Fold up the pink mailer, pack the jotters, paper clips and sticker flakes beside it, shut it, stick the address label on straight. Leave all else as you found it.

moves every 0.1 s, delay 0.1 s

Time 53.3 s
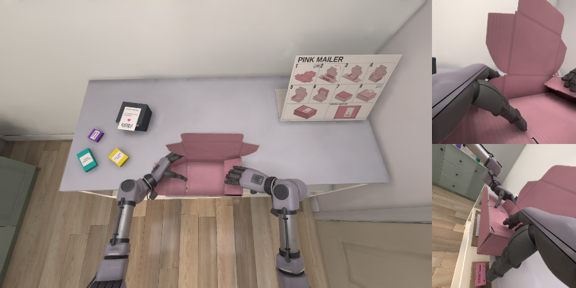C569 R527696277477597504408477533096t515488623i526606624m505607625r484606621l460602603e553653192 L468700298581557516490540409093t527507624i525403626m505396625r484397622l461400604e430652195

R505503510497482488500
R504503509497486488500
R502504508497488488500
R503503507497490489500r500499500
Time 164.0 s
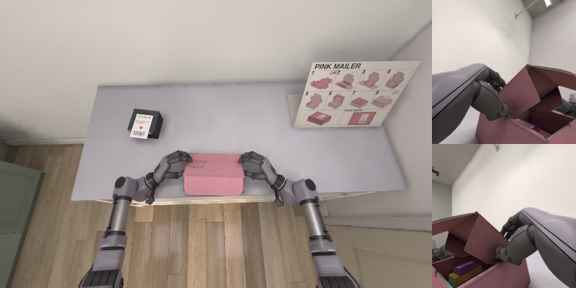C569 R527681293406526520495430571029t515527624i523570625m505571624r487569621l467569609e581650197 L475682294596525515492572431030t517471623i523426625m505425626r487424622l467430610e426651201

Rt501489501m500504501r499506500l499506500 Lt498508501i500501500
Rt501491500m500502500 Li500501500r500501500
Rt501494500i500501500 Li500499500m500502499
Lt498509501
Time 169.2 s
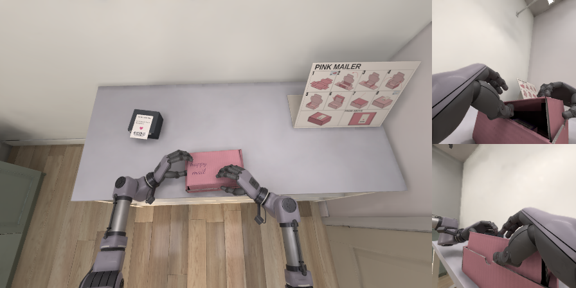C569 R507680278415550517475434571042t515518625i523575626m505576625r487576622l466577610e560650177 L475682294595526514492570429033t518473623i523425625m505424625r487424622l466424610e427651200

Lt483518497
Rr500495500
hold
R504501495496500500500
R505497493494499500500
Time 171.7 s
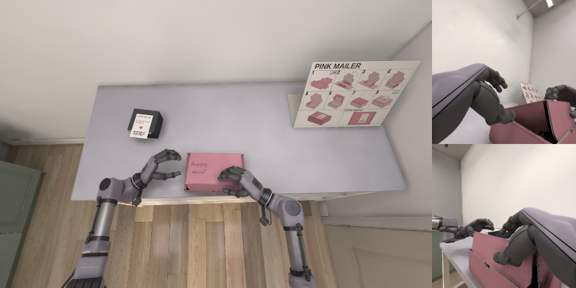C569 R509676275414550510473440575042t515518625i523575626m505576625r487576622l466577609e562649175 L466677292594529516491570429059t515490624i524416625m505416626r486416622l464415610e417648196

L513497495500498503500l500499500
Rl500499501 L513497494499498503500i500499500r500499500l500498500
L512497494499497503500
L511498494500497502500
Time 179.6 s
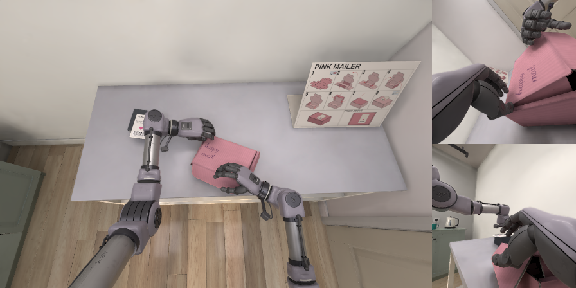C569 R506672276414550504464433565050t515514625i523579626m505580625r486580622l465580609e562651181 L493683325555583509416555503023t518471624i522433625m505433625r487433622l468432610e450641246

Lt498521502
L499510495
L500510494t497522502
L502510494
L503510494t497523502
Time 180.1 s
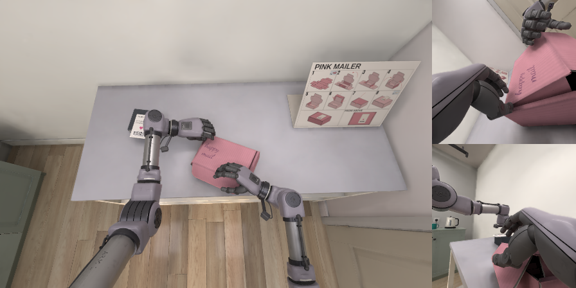C569 R506672276414550504464433565050t515514625i523579626m505580625r486580622l465580609e562651181 L493683324555583509416555503022t517471624i522433625m505433625r487433622l468432610e451641245

L503510494t497523502
L502510494
L502510495t496524502
L502510495
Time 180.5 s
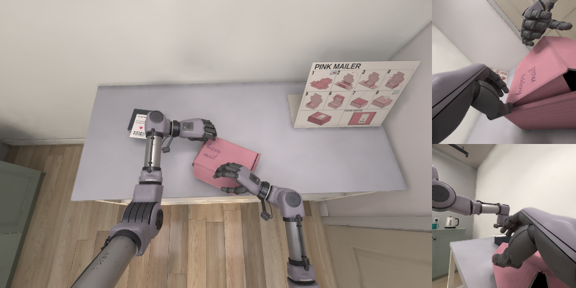C569 R506672276414550504464433565050t515514625i523579626m505580625r486580622l465580609e562651181 L495683323555583509416555503022t517470624i522433625m505433625r487433622l468432610e452641245

L502510495
L501510495t495525502
L500509496t495526501
L501509496
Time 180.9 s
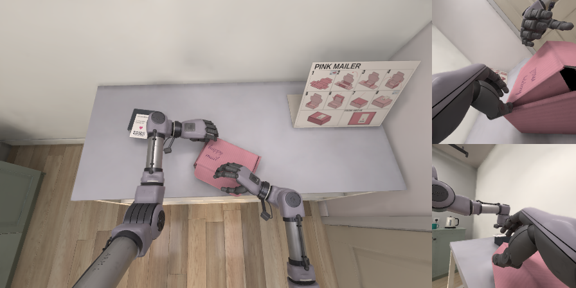C569 R506672276414550504464433565050t515514625i523579626m505580625r486580622l465580609e562651181 L496683323555583509416555503022t516470624i522433625m505433625r487433622l468432610e453642244

L501509496t495526501
Lt495526501
hold
hold
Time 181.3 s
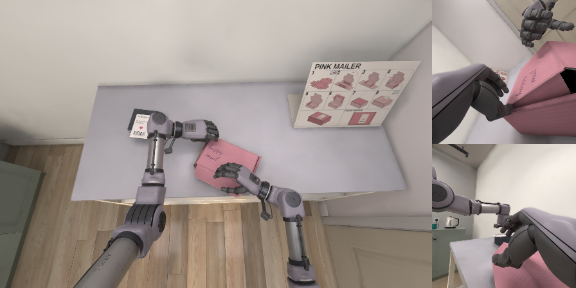C569 R506672276414550504464433565050t515514625i523579626m505580625r486580622l465580609e562651181 L497683322555583509416555503024t515472623i522433625m505433625r487433622l468432610e453642243

R498491495 L499506499500499499500
R497483490 L499503500501500499500t496524502
R496478486 L499500500
R495479486 L498498499t497520501
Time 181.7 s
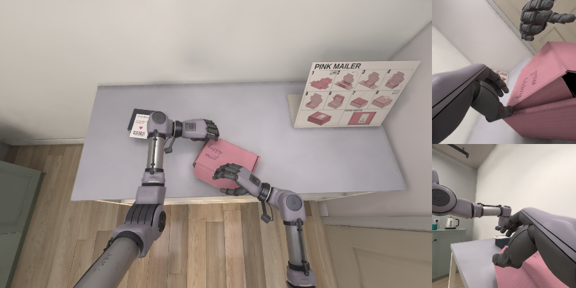C569 R505666273414550504464433565050t515514625i523579626m505580625r486580622l465580609e559649177 L497682323555583509416555504031t513479625i522433625m505433625r487433622l468432610e453642244

R495479486 L498492499t498516500
R495481487 L497486499t500510500
R498489492 L498478499t501502500
L498475500t503485500
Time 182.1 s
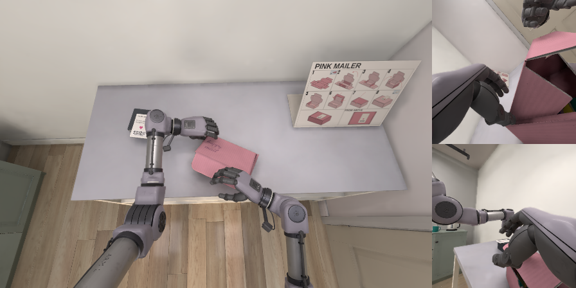C569 R504659268414550504464433565050t515514625i523579626m505580625r486580622l465580609e555647172 L496676323555583509416555504045t512493625i522433625m505433625r487433622l468432610e453642243

R500500500 L499484500t503482499
L500495500t502485499
L500500499
hold
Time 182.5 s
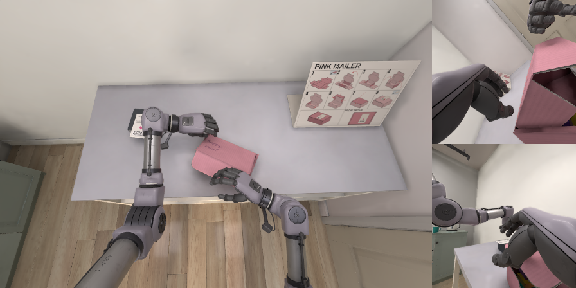C569 R504659268414550504464433565050t515514625i523579626m505580625r486580622l465580609e555647172 L496671323555583509417555504027t515475625i522433625m505433625r487433622l468432610e453642243

hold
hold
L499501500
R499501500
hold
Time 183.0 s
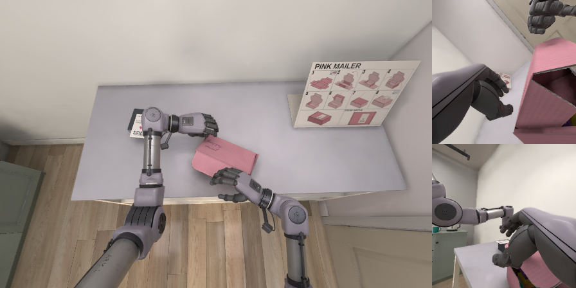C569 R504659268414550504464433565050t515514625i523579626m505580625r486580622l465580609e555647172 L496671323555583509417555504026t515474625i522433625m505433625r487433622l468432610e453642243

hold
hold
B500501499
B502505492
B505512478
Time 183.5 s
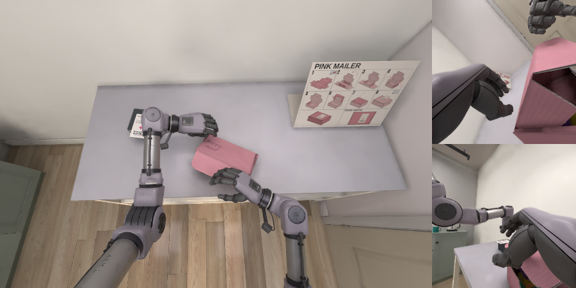C569 R503659268414550504464433565050t515514625i523579626m505580625r486580622l465580609e555647172 L496671323555583509417555504026t515474625i522433625m505433625r487433622l468432610e453642243

L499500501 B508520462
B511528448
B514534437
B517539428
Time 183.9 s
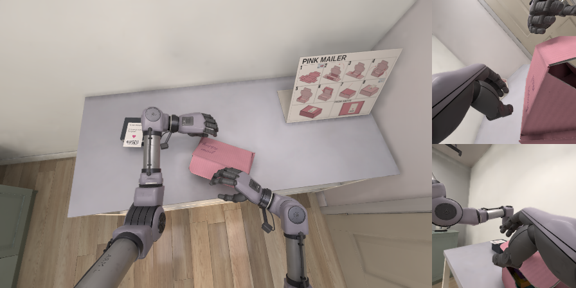C569 R503659268414550504464433565050t515514625i523579626m505580625r486580622l465580609e555647172 L496672323555583509417555503026t515474625i522433625m505433625r487433622l468432610e453642243

B517540425
B517539426
B516537430
B514533439
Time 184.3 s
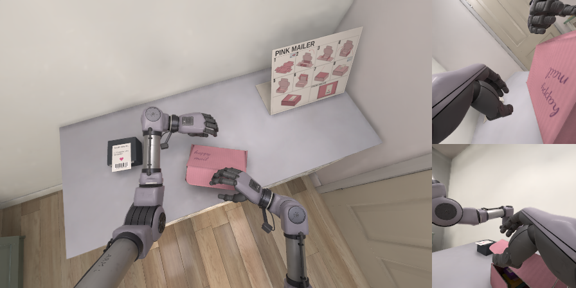C569 R503659268414550504464433565050t515514625i523579626m505580625r486580622l465580609e555647172 L496672323555583509417555504026t515474625i522433625m505433625r487433622l468432610e453642243

B511527450
B508519463
B504510480
hold
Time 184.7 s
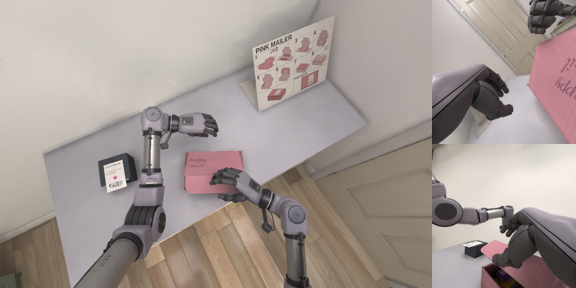C569 R503659268414550504464433565050t515514625i523579626m505580625r486580622l465580609e555647172 L496671323555583509417555504026t515474625i522433625m505433625r487433622l468432610e453642243

hold
hold
hold
hold
R507502507505502500500 L501516498499502500500
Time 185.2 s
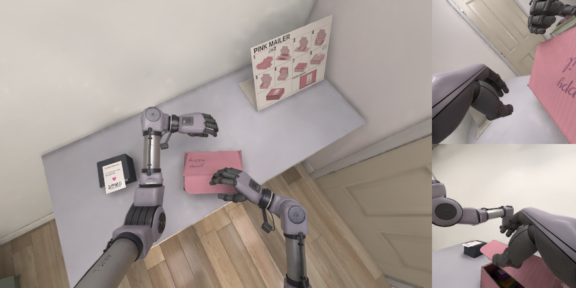C569 R503659268414550504464433565050t515514625i523579626m505580625r486580622l465580609e555647172 L496671323555583509417555504026t515474625i522433625m505433625r487433622l468432610e453642243

R512504513509504500500 L503532497499505501500
R511503511507504499500 L505541496498506501500
R504501505 L504538496498505501500
R500500501501500500500 L500536494499503501500
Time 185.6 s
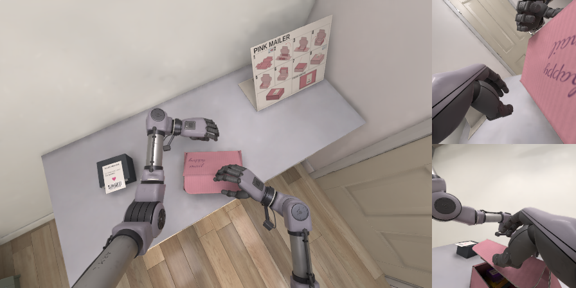C569 R507660272414550512466428560050t515514625i523579626m505580625r486580622l465580609e561648173 L497684322555583504417555508026t515474625i522433625m505433625r487433622l468432610e453639248

R500500500 L500530493
L501518491
L501509490
L500503493
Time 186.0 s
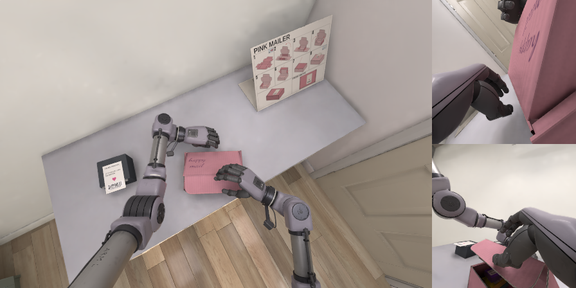C569 R507660272414550512466427560050t515514625i523579626m505580625r486580622l465580609e562648174 L497695318555584503417554509026t515474625i522433625m505433625r487433622l468432610e453640247

hold
hold
hold
hold
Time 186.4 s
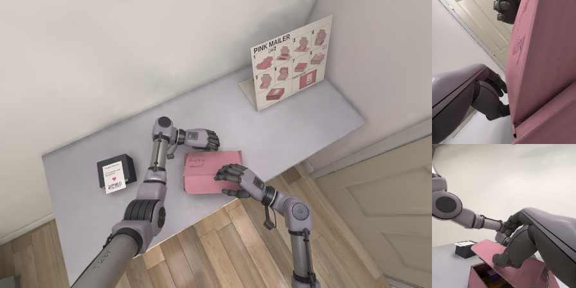C569 R507660272414550512466427560050t515514625i523579626m505580625r486580622l465580609e562648174 L498695317555584503416554509026t515474625i522433625m505433625r487433622l468432610e453640246

hold
L501500500
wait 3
R499507500
R499514500501500500500
R499518502
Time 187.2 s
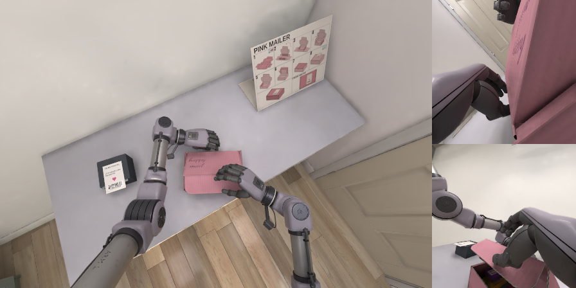C569 R507662272414550512466427560050t515514624i523579626m505580625r486580622l465580609e562648174 L498695317555584503416554509026t515474625i522433625m505433625r487433622l468432610e453640246

R499518506501500500500 L500499500
R499518510
R499516513
R500514515t499500500
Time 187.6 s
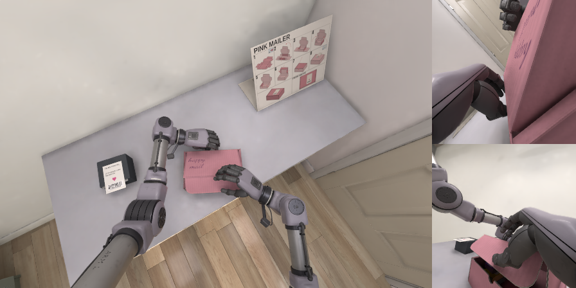C569 R506669275414550512466427559050t516514625i523579626m505580625r486580622l465580609e562650178 L498695317555584503416554509026t515474625i522433625m505433625r487433622l468432610e453640246

R500512515t498500500
R500507510
R500502504
hold
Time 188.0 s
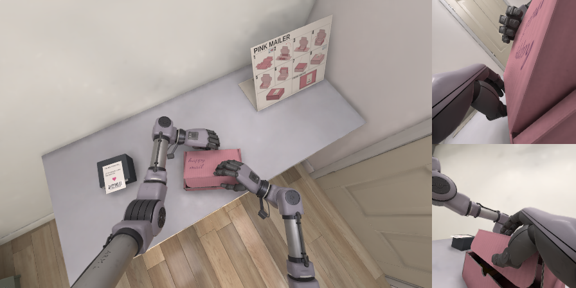C569 R506673279414550512466427559051t516514625i523579626m505580625r486580622l465580609e562651183 L498695317555584503416554509025t515474625i522434625m505433625r487433622l468432610e453640246

Rt497501500
R500500501
R499501503501499500500t497501499 Li500499500
R499502506t497501499
